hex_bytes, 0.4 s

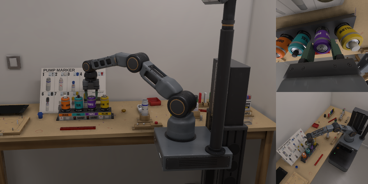R -276 512 1598, 0 100 0, 99 0 12, 48. Base. Camera 647, 0 29 96, 100 -1 0

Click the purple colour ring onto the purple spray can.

8017FF815800800800615800800800
